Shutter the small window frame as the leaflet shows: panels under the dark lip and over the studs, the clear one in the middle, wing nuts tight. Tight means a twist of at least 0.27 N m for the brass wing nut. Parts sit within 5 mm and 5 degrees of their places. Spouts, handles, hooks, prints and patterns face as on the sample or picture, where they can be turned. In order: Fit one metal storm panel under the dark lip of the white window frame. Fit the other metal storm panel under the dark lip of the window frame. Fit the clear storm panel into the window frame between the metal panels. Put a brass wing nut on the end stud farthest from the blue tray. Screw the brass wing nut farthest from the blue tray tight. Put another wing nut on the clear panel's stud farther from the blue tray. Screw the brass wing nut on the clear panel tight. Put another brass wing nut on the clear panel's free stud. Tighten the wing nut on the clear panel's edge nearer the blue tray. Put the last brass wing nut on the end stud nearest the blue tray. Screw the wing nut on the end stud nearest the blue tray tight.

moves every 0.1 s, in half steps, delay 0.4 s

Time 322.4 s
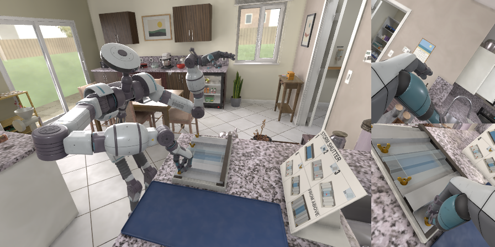C527 R486669447481598501597519515000t522554652i533560654m509564654e365593403 L563546560555524420418532453119t521514652i530370654m506370654e522654619

R499504498500510500500
hold
hold
R494502499497500490500t500506498i499496499m500496499
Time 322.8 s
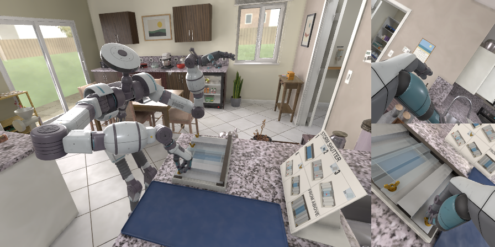C527 R486669446482598506598519491000t522554652i533560654m509564654e365592403 L563546560555524420418532453119t521514652i530370654m506370654e522654619

R490500500494500476500t500502499i500499499m500499499
R486500501495500471500t500500499i500501500m500501500
R486500501495500471500t500499500
R486500501495500471500i501505501m500501499
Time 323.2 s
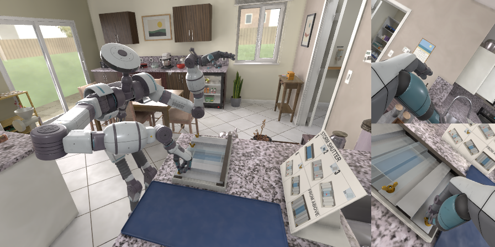C527 R486669446484599505598517490000t522554652i533560654m509564654e363592403 L563546560555524420418532453119t521514652i530370654m506370654e522654619

R484498502494500469500t500498500i500503500
R481498502494500469500t499495500i500505500m500502499
R483498501495500471500t499488501i501512501m499506500
R488498501498500481500t499482501i502518499m499509499e462506504
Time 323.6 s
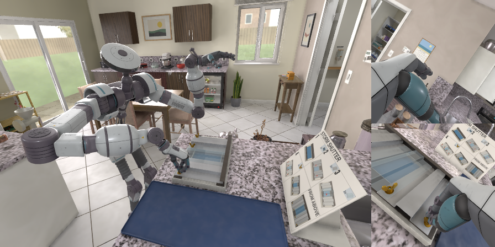C527 R485668446504600501599496490000t522553652i533560654m509566654e352597403 L563546559555524420418532454119t521514652i530370654m506370654e522654619

Rt499485501i501517498m499510499e483498501
R500498500499500498500t500495500i500507499m500508499
Ri500499501m500501501
Rt500502500m501497501
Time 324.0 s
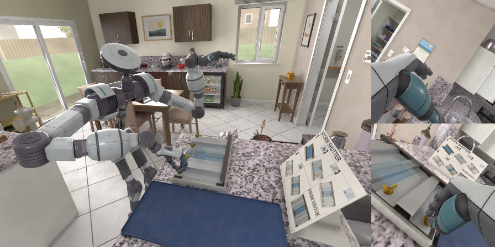C527 R483668447522597498597478490011t521542653i534573655m509574654e341601404 L562546559555524420418532454119t521514652i530370654m506370654e522654619

Rt500502500i500497500
R500500503t500496501i499504500m500504500
R505500509t501492501i499508500m500508500
R511498517t501490500i500510500m500510500
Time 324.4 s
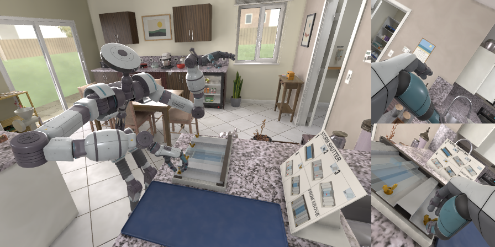C527 R483668447523597498597477490021t521537653i534579655m509579655e341600404 L563546559555524420418532453119t521514652i530370654m506370654e522654619

R520498522m500507500
R530498522t500496500
R545500513
R553500497
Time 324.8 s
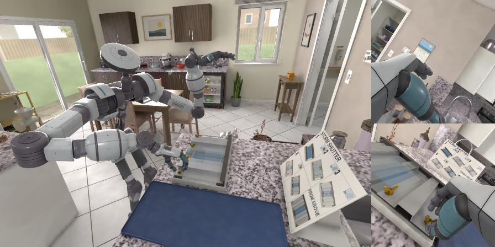C527 R484667448523597498597477490035t521531653i533586655m509586655e343601404 L562546559555524420418532453119t521514652i530370654m506370654e522654619

R549500475t500501500
R531498458e514488499
R505498448
R480498455t498503499
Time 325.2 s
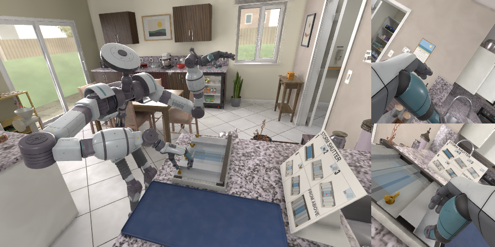C527 R492667451523597498597477490043t521525654i534589655m509589655e352602403 L562546560555524420418532453119t521514652i530370654m506370654e522654619

R457502470500498500500
R448502495
R453502521t498497501
R471502541t499496501
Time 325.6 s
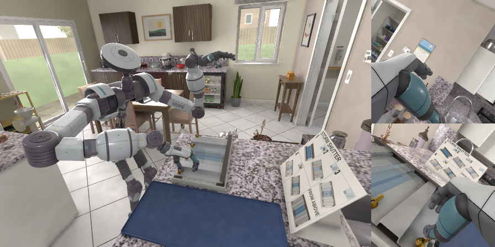C527 R495667442523597498597477490040t523529653i534589655m509589655e351600403 L563546560555524420418532453119t521514652i530370654m506370654e522654619

R496502551
R521502547e540502496
R542500531t502498500e558498496
R551498506e556496497
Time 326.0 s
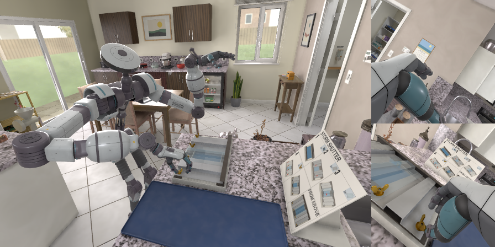C527 R486667445523597498597477491040t520528653i534589655m509589655e343601403 L562546559555524420418532454119t521514652i530370654m506370654e522654619

R546502482t503501500e539498498
R532500463t502503500
R506500449t501504500
R482500451
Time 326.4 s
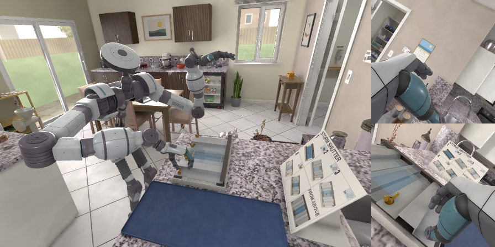C527 R492667451522597498597478491045t520523653i534589655m509589655e353601403 L563546559555524420418532453119t521514652i530370654m506370654e522654619

R460500465t498502499
R449502486t497500500
R451504515t497498500
R465502537t498497500
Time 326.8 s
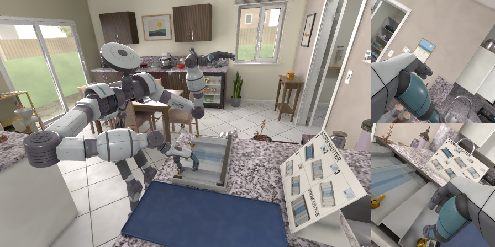C527 R495667443522597498597478491041t524528653i534589655m509589655e352600403 L563546560555524420418532453119t521514652i530370654m506370654e522654619

R491502550t499497500e509500498
R515500549t501497500
R537500537
R548500513
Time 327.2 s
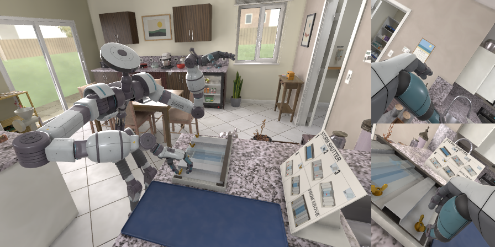C527 R486667444523597498597477491039t520529653i534589655m509589655e343601404 L562546559555524420418532454119t521514652i530370654m506370654e522654619

R549500488t502500501
R537500466t502502501
R513500452t501503500
R489500450e470488501
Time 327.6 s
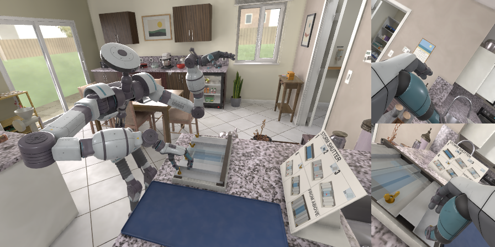C527 R491668451522597498597477491044t520524653i534589655m509589655e352601403 L563546560555524420418532453119t521514652i530370654m506370654e522654619

R465500461t498502499
R451500480
R449502509500498500500t497499500
R461502531t498497501
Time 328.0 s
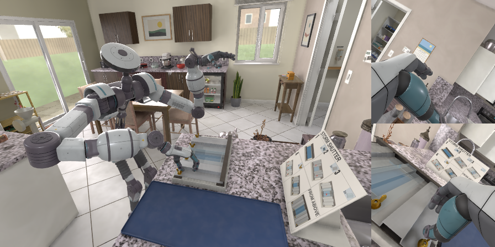C527 R495668444522597498597478491041t524527653i534589655m509589655e353600403 L563546560555524420418532453119t521514652i530370654m506370654e522654619

R484502545
R506502546t500497500
R509500531t501498500
R500500510t502499500
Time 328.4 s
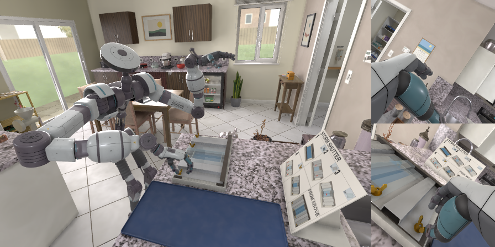C527 R486667443523597498597477491040t520529653i534589655m509589655e343600403 L562546559555524420418532454119t521514652i530370654m506370654e522654619

R490500490
R485500484t503500500e484492502
R487500483t501501500
R491500489
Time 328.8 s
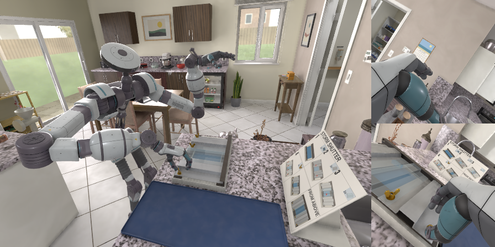C527 R487668450522597498597478492043t520525653i534589655m509589655e346601403 L563546559555524420418532453119t521514652i530370654m506370654e522654619

hold
hold
hold
hold
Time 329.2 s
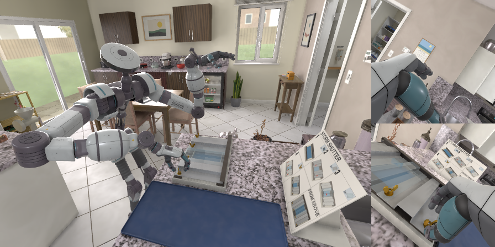C527 R484668447523597498597477491042t522526653i534589655m509589655e343600404 L562546559555524420418532453119t521514652i530370654m506370654e522654619

hold
Re502486499
Re503474498
Re506472498
R500500500e510474500
Re507472499
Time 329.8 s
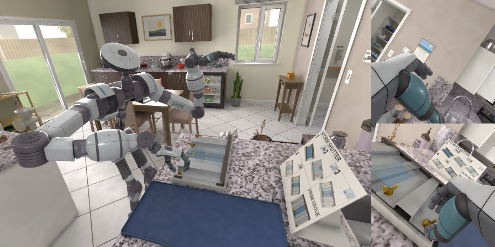C527 R484668447523597498597477491042t522526653i534589655m509589655e343599404 L563546559555524420418532453119t521514652i530370654m506370654e522654619

Re507470499
R500502500500498500500t500502500i500498500m500498500e507474499
R498502501500490500500t500506500i500495500m500495500e497478500
R495504504500480500500t500509500i500492500m500491500e497482502
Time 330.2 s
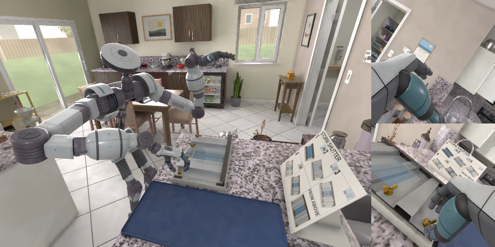C527 R484668447523597498597477491042t522526653i534589655m509589655e344594403 L563546559555524420418532453119t521514652i530370654m506370654e522654619

R494506505500474503500t499510500i500490500m500490500
R494510505501472504500t499511500i500489500m500489500
R498506504499472506500t500510500i500494500m500495500
R500506503499476506500t500504500i500495500m500494500
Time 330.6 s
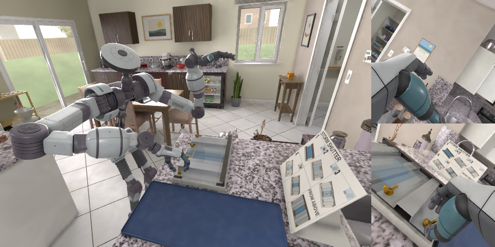C527 R484668447523597499597477496035t522530653i534585655m509586655e344589403 L563546559555524420418532453119t521514652i530370654m506370654e522654619

R501502504499484506500t500504500i500496500
R501502502501494504500t501507497i499495498m500495498
R500500500499500506500t500501500i500498500m500499500
R500500500499500506500t500500501
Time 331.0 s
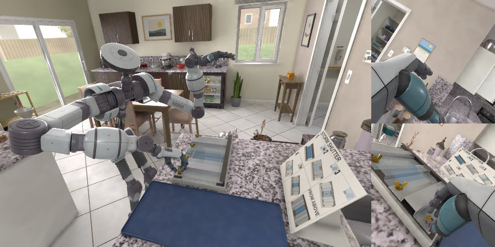C527 R483669448520598503597480515011t521543653i534574655m509575655e346583404 L562546559555524420418532453119t521514652i530370654m506370654e522654619

Rt500502499i499500500m500498499
R500502500501504502500t500501500i499500500m500499500
R500502500500518500500t500499500i500501500
R501502502500534500500i501501500
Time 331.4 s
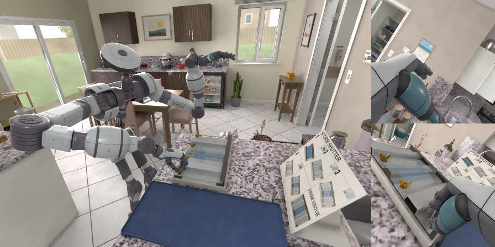C527 R483670448517599503597483519005t522545653i534570654m509571655e349581404 L563546559555524420418532453119t521514652i530370654m506370654e522654619

R502502503500552500500e510536497
R504502502500562500500
R507500502499568498500m500498499
R507500499499578498500t500501500e569524497
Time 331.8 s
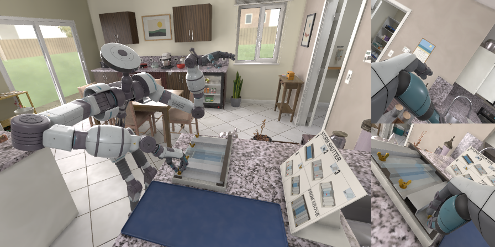C527 R483670448515599502598484512005t521545653i533571655m509571655e348584403 L563546559555524420418532453119t521514652i530370654m506370654e522654619

R507500499499592498500m499498499
R508500501497600500500m499498499e640510508
R510500500497606502500
R510500497497608502500m500497498e667514530
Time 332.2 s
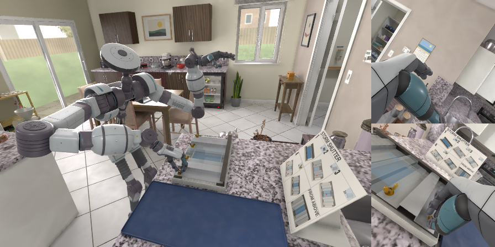C527 R484670449515599496594485470007t521544653i534571654m509572655e356590403 L563546559555524420418532453119t521514652i530370654m506370654e522654619

R508502497497610502500t500502499e662504539
R506500498497610502500t501503499m500498499e658462550
R505500496498610504500e649426561
R505498494498610504500e631406568
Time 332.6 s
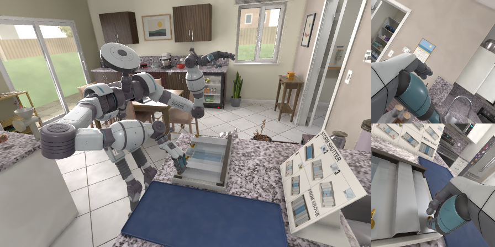C527 R485670448509599489552485416007t521544654i534571654m509571655e384593405 L563546559555524420418532453119t521514652i530370654m506370654e522654619

R504498492498610504500m500498500e611402571
R502498493498588504500t502504499e578422558
R501498494500552503500m500496499e544452537
R499500496500526503500t505506499m499494498e523478520
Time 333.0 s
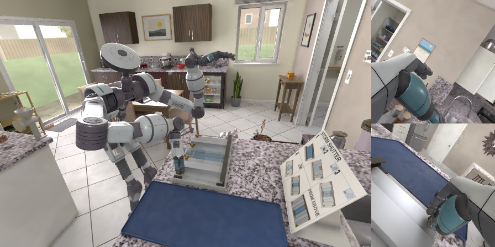C527 R485671446499599486479486403006t521544653i534571654m509571654e411582416 L563546559555524420418532453119t521514652i530370654m506370654e522654619

R498500497501516502500t506507499e518482516
R499500498501516502500m499493497e518472519
R501506512502512503500t507509498m499493497e539426551
R501508512502514503500t508510498m499492497e566372601
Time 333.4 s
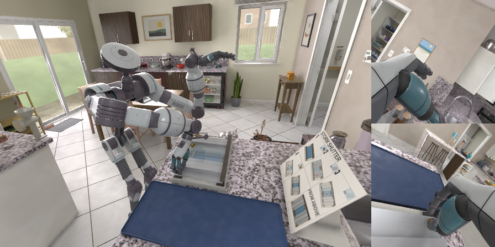C527 R485671446491599488435485426010t518542653i534571654m510574656e422571424 L563546560555524420418532453119t521514652i530370654m506370654e522654619

R499498498499518498500t508509498e561362615
R497494492498524497500m499489496e535424571
R498498494499524498500m499488495e516476531
R499498493t508510498m498488495
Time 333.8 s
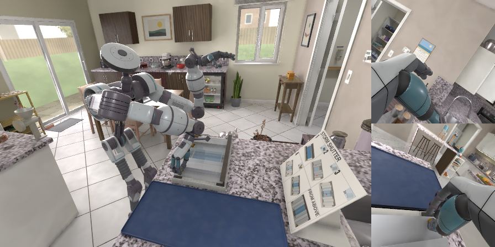C527 R485671446488599490429484432008t519544653i534571654m510575656e429556434 L562546559555524420418532453119t521514652i530370654m506370654e522654619

Rm498487494
Rt510512497
Rt511514497m498488494
R502500499502494499500t511512497i500503500m498490494e491504489
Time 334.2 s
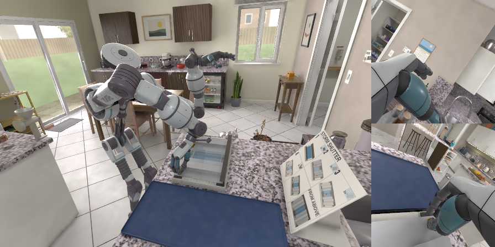C527 R485671445488599491420484442010t519542654i534571654m510575656e434546445 L563546560555524420418532453119t521514652i530370654m506370654e522654619

R500500500505472494500t512508497i500506500m498494494e462518454
R497500500510454490500t512503497i500509500m499498494e431534422
R497498500513444487500t511501497m499499495e415552407
R499496498514446489500t509500498m500500497e417556415
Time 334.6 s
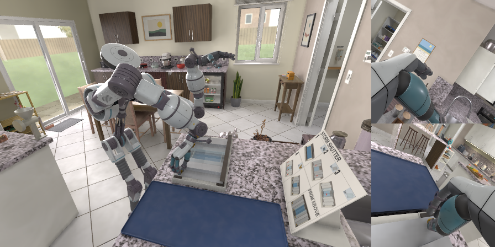C527 R485671445488599491420485442010t518542654i534571654m509574656e434546444 L563546560555524420418532453119t521514652i530370654m506370654e522654619

R502500499511458491500t504500499m500502500e429554431
R502496499506474495500t501499500m501505503e450536455
R500486500503488498500t498498500m501506504
R501472502502490499500t495496501
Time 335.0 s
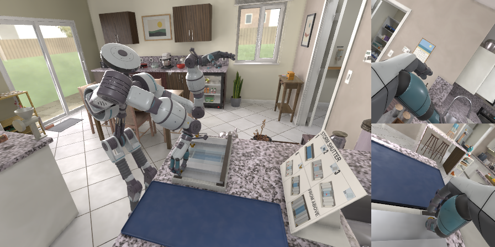C527 R485670446497600496442494419015t528541652i534580654m508573650e419555428 L562546559555524420418532454119t521514652i530370654m506370654e522654619

R500472503500480500500t493496501
R498474501497460500500t494497501
R496486501497434500500t496498501e446506473
R493496501496410501500e420516459
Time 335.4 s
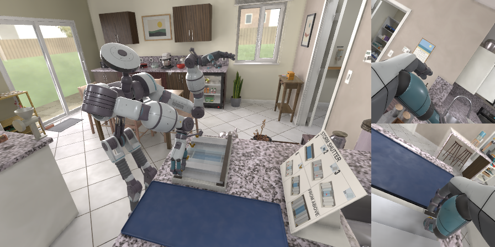C527 R485668445500600500457500410019t529540651i534580654m509579654e412558422 L563546559555524420418532454119t521514652i530370654m506370654e522654619

R493502501496396501500
R494496499496390498500e384496461
R493500501496388495500e371502464
R491500502496386495500
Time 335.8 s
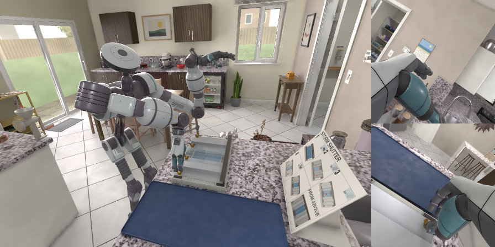C527 R485664446500600498490498401024t522536653i534580654m509580654e402558417 L563546560555524420418532454119t521514652i530370654m506370654e522654619

R491504502498386494500e358524471
R493502498498394494500e374512481
R495500496501412494500
R496500498502428496500
